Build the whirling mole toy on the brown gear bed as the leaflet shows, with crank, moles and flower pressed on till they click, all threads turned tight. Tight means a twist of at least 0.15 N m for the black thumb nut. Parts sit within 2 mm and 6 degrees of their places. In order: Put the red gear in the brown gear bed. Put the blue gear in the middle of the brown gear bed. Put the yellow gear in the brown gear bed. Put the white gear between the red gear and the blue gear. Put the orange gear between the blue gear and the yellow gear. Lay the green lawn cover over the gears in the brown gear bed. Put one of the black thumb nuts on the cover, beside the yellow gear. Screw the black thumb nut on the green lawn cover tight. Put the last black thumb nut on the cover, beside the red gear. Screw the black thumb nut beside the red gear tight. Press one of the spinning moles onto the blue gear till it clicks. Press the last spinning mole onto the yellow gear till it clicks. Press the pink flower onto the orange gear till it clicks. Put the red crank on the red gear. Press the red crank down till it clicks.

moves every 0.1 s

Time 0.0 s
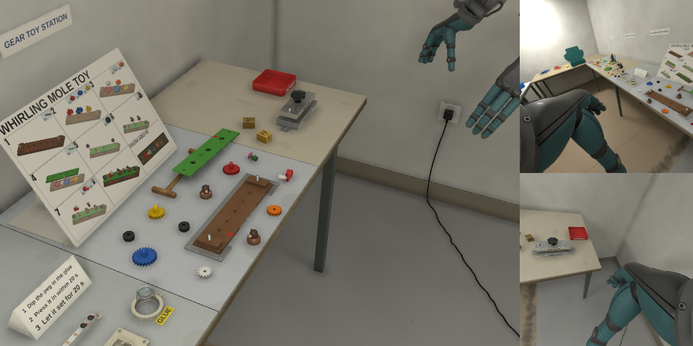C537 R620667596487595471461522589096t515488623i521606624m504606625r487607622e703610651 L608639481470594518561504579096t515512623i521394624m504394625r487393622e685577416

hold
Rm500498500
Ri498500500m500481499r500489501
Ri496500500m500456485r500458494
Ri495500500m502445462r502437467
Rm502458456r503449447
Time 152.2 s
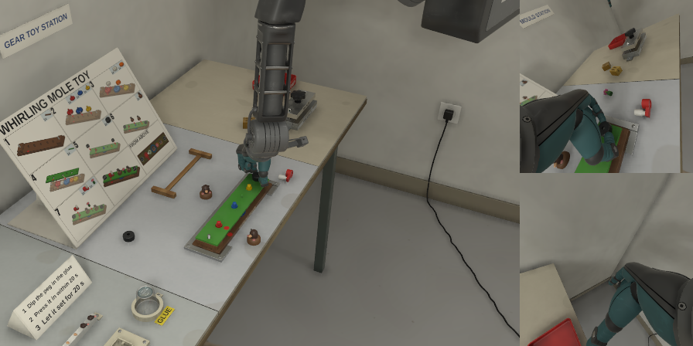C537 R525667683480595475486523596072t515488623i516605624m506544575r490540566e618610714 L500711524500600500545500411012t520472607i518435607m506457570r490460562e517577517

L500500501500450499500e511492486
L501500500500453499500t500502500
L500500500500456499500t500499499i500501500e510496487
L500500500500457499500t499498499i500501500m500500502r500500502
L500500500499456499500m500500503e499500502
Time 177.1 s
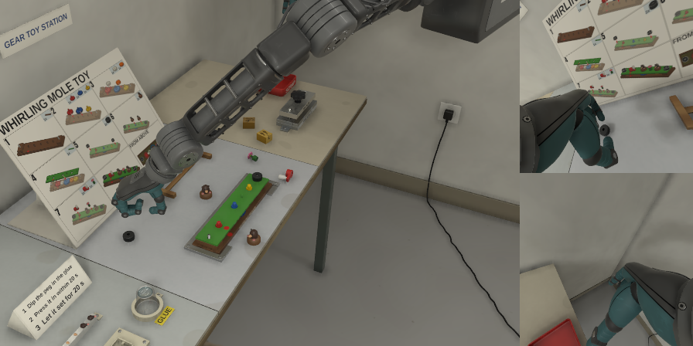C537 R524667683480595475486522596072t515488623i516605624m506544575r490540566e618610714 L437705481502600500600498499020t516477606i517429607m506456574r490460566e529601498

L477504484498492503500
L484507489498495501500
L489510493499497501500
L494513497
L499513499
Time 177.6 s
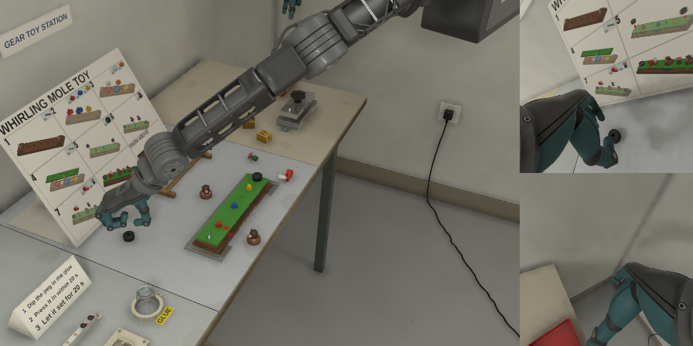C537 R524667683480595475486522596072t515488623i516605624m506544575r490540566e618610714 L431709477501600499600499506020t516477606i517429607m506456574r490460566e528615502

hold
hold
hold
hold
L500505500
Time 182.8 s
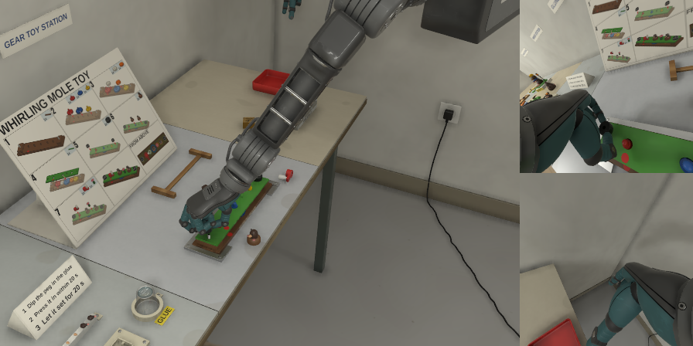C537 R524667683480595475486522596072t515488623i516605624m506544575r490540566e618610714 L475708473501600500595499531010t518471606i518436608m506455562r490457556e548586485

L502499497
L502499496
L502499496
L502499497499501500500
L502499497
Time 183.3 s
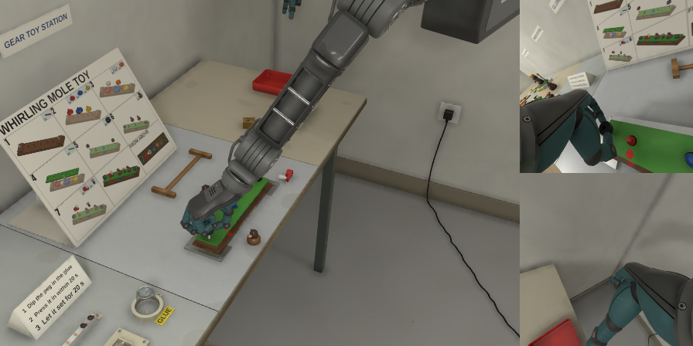C537 R524667683480595475486522596072t515488623i516605624m506544575r490540566e618610714 L476707471501600499595500531010t518471606i518436608m506455562r490457556e549585485

L501499498
L501500498
L500503499
L500505500
L500506500
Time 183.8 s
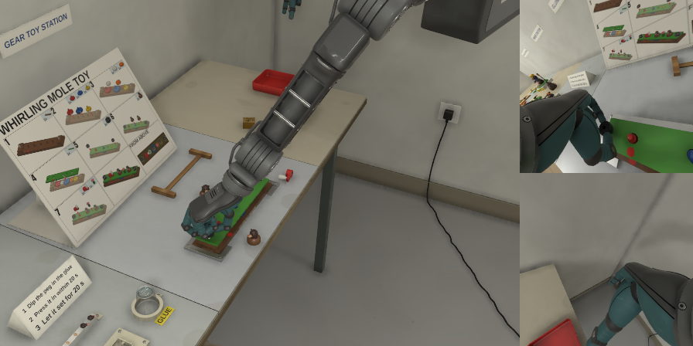C537 R524667683480595475486522596072t515488623i516605624m506544575r490540566e618610714 L477709470501600499595500531010t518471606i518436608m506455562r490457556e550586485

L500506500
L500505500
L500504500
hold
hold
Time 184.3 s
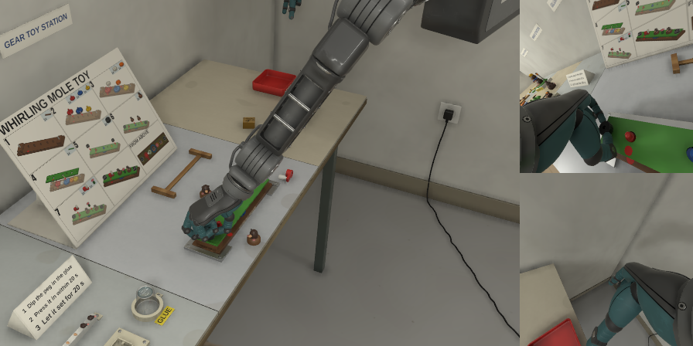C537 R524667683480595475486522596072t515488623i516605624m506544575r490540566e618610714 L477711470501600499595500531010t518471606i518436608m506455562r490457556e550588484

L499500500500512501500t500496498i501505498
L498499500500524501500t500499499i500502499
L498498500500530501500t500501500i500499500
Re500499500 L498498500500531500500e531532488
L499499500500535500500
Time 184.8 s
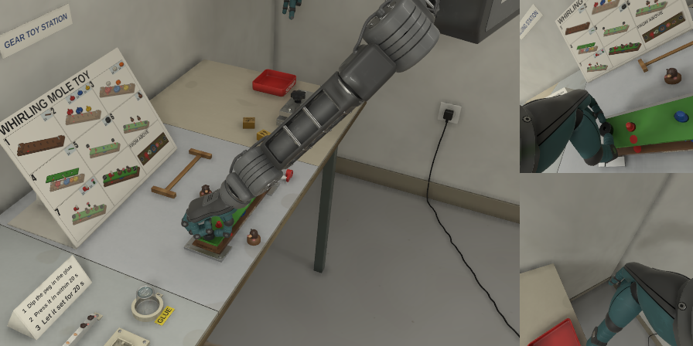C537 R525667683480595475486523596072t515488623i516605624m506544575r490540566e618610714 L477711471500600500599500486013t518473607i518435608m506455562r490457556e561598479

L500499499499539500500
L500499499499544500500t499499499
L500500501500550500500
L499500502500544500500i500501500
L500498501500524500500
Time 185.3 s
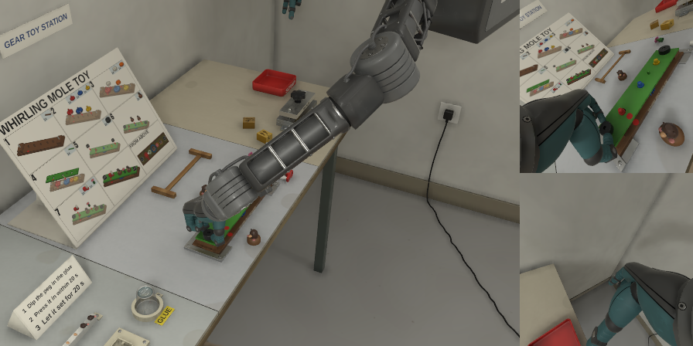C537 R524667683480595475486522596072t515488623i516605624m506544575r490540566e618610714 L476711471500600499561500421012t518472606i517435608m506455562r490457556e558615482

hold
L501500500500501499500
hold
hold
L500501500500477500500t499504501i500497499
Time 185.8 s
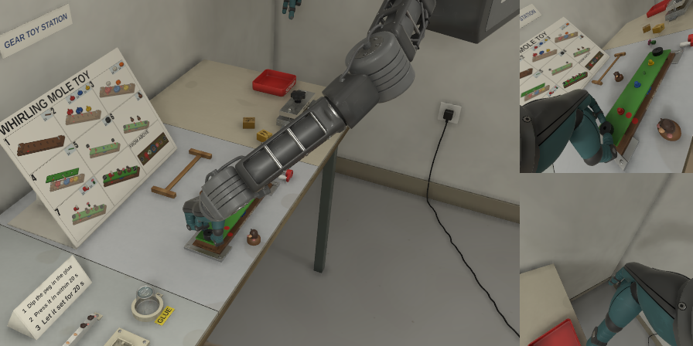C537 R524667683480595475486522596072t515488623i516605624m506544575r490540566e618610714 L476711471501600499562499421012t518472606i517435608m506455562r490457556e556616483

L500502501501455500500t499505501
L502502500501448501500t499505500
L500501501500451501500t500501499i500498500m500501504r500501503
L499500501500458500500t500499499m500502507r500502506
L499501500501466500500m500501509r500503507
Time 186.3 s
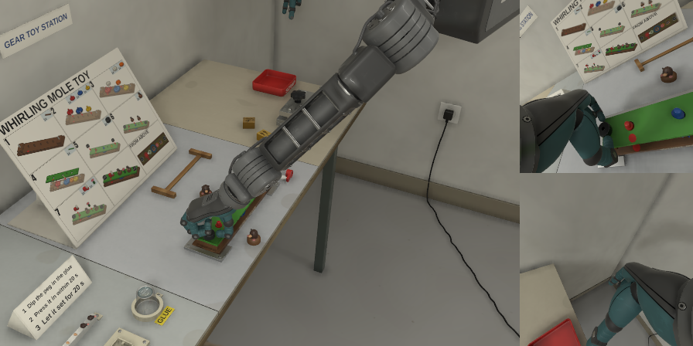C537 R524667683480595475486522596072t515488623i516605624m506544575r490540566e618610714 L476711471501600499600499494017t517476606i517431607m506457568r490459560e561599479

L500502500501470501500r500501506
L501502500500472500500m500499505r500500504
L501501500500471500500t500498500i500502500e469479516
L501501499500468500500t501492498i501507497m500500499r500499500
L502501498499465499500t500497499i500503499m500500501r500500501e477491514
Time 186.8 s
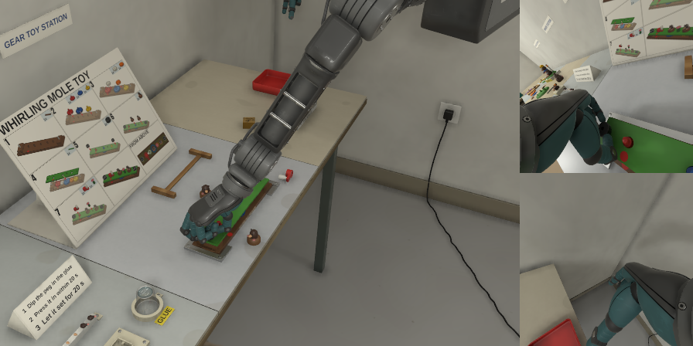C537 R524667683480595475486522596072t515488623i516605624m506544575r490540566e618610714 L476711471499600500588501548012t517472605i518435606m506456573r490459565e546587486

L502502499499474498500t501491497i501508497m500500498r500500498
L500501500500500499500t502483494i502514494m500500497r500500497
L500500499500523500500t503477489i504521488
L499499499500532501500t503479490i504519489m500500497r500500497
L499500499500532501500t502479490i504519489m500500497r500500497
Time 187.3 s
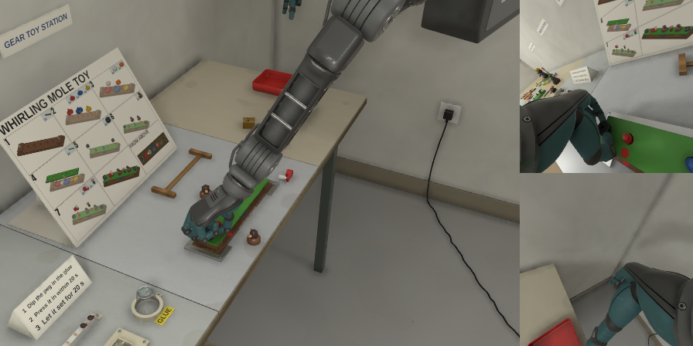C537 R525667683480595475486523596072t515488623i516605624m506544575r490540566e618610714 L477711471500600500595500533010t517471606i518435607m506456569r490459561e547587486

L499500499500529500500t502483493i502516492m500500497
L498499499499528500500t501487495i502512494m500500497r500499497
L498499498499527501500t501491496i502509496m500500497
L499500498499530501500t500494497i501506497m500500497r500499497e532538490
L499500498499535500500t500495498i501503498
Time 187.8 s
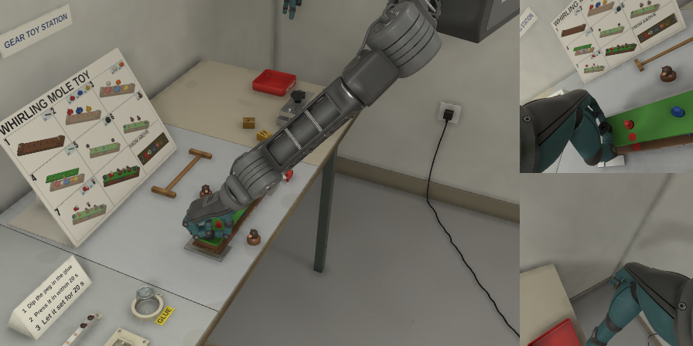C537 R525667683480595475486523596072t515488623i516605624m506544575r490540566e618610714 L477712471500600499598500481010t518471607i518436607m506456564r490458557e563601479

L499501499500538500500t499497498i500502498m500499498r500499498
L499501499500542500500i500501499m500499500r500499500
L499502499499549500500t498499499m500500502r500500502
L499501500500530500500t499500500i500501500m500500501r500500501e485523511
L499500500500488500500t500501501m500500499r500500499
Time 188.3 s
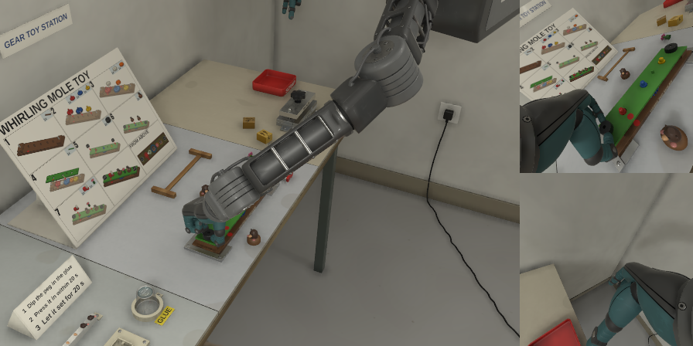C537 R524667683480595475486522596072t515488623i516605624m506544575r490540566e618610714 L476712471500600500571500430011t519472607i518436607m506456565r490458557e560617482

L502502501501461499500t500502500i500498500m500500499r500500499
L502501501501457500500t500504500i500496500
L500500500500461500500
L500500500500466500500t500502500
L501501500500471500500m500501504r500501503
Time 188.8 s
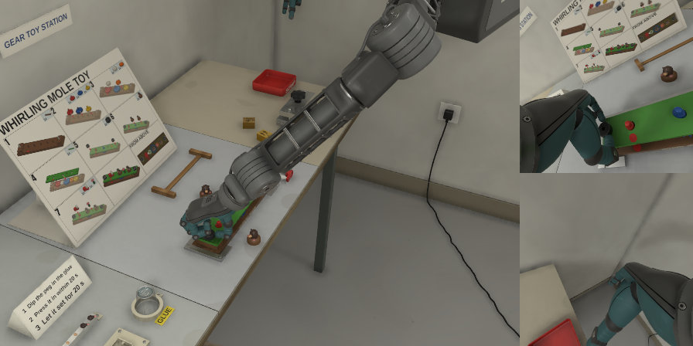C537 R524667683480595475486522596072t515488623i516605624m506544575r490540566e618610714 L476712471500600500600500493017t518476607i518432607m506456564r490458556e563601479

L501501500500475500500t499500500m500500506r500502506
L501501501500476500500m500500506r500502506
L501501500500476500500t499498500i499500501m500500507r500501507e470478515
L502502499500474500500t500497499i500501500
L502501498500470499500t500493498i501506498m500500501r500500501e477488514
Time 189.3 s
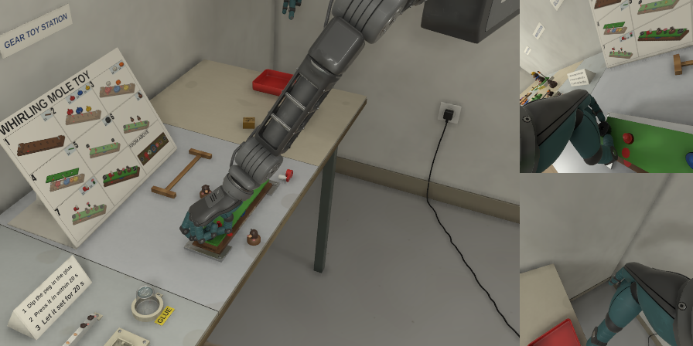C537 R524667683480595475486522596072t515488623i516605624m506544575r490540566e618610714 L476711471499600500592501538014t517474606i517432607m506457574r490460566e548588485

L502501499500468499500t500497499i501503499m500500501r500500501
L501501500500475499500t500501500i500500501
L500500500500498500500t501494498i501505498m500500499r500500499
L500499499500520500500t502486495i502512494m500500497r500500497
L500499498500530500500i502513494
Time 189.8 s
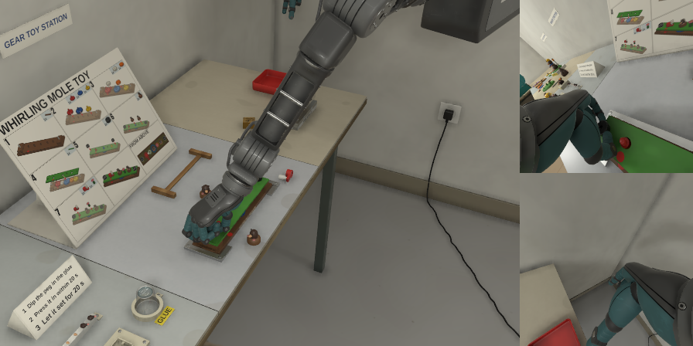C537 R525667683480595475486522596072t515488623i516605624m506544575r490540566e618610714 L476712471500600500589500545008t519469605i518436606m506457571r490460564e544587488

L499498498500530500500t500491497i501509497m500500497r500500497
L499497498500527501500t499492497i501508497m500500497r500500497
L499497497499526501500t499494498i501506498m500500497
L499498497499525501500t499495498i501505498m500500497r500500497
Re500499500 L499498497500525500500t499497498i500503498m500500497e533532488
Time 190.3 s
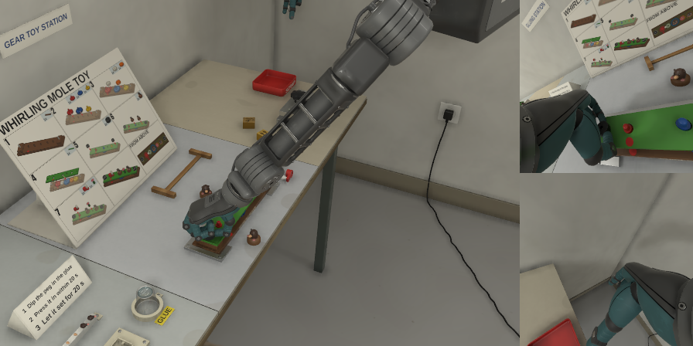C537 R525667683480595475486522596072t515488623i516605624m506544575r490540566e618610714 L477712471500600499600500498008t518470606i518437608m506456567r490460559e558596480

L498498497500529500500t499498499i500502499m500500497r500499497
L498499497499533500500t498499499i500501499m500499498r500499499
L498499497500536501500t498500499m500499500r500498500
L498499497500543500500i500501499m500500502r500499502
L499500498500548500500m500500503r500500502
